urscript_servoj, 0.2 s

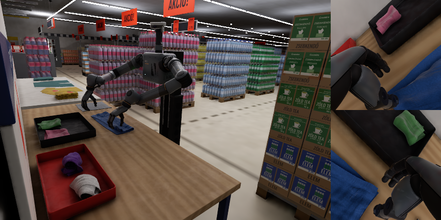R joints 42 48 -52 99 52 -75 45, 579 -161 85, -35 -2 -94, 93 14 -35, 50, tips 16 14 124, 27 80 125, 6 80 125, -16 80 121. L joints 35 73 -70 115 18 -46 78, 551 243 60, 4 0 -100, -100 4 -4, 50, tips 17 -13 124, 27 -80 125, 6 -80 125, -16 -80 121. Torso joints 703. Base. Camera 1033 1366 537, -59 -75 -29, -79 61 4
servoj([0.7264, 0.8431, -0.9102, 1.7320, 0.9030, -1.3119, 0.7780]) # right
rq_move(123) # right
set_thumb([0.016, 0.014, 0.124]) # right
set_index([0.027, 0.080, 0.125]) # right
set_middle([0.006, 0.080, 0.125]) # right
set_ring([-0.016, 0.080, 0.121]) # right
servoj([0.6091, 1.2777, -1.2226, 2.0030, 0.3219, -0.8090, 1.3639]) # left
rq_move(122) # left
set_thumb([0.017, -0.013, 0.124]) # left
set_index([0.027, -0.080, 0.125]) # left
set_middle([0.006, -0.080, 0.125]) # left
set_ring([-0.016, -0.080, 0.121]) # left
set_torso([0.703])
set_base([0.000, 0.000, 0.0000])

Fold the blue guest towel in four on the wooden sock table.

rq_move(122) # right
set_thumb([0.016, 0.013, 0.124]) # right
set_index([0.026, 0.080, 0.125]) # right
set_ring([-0.015, 0.080, 0.121]) # right
servoj([0.6364, 1.3338, -1.2487, 2.0132, 0.4032, -0.6776, 1.2134]) # left
rq_move(116) # left
set_thumb([0.017, -0.012, 0.124]) # left
set_index([0.027, -0.081, 0.125]) # left
set_ring([-0.016, -0.082, 0.121]) # left
set_base([0.000, 0.000, -0.0002])
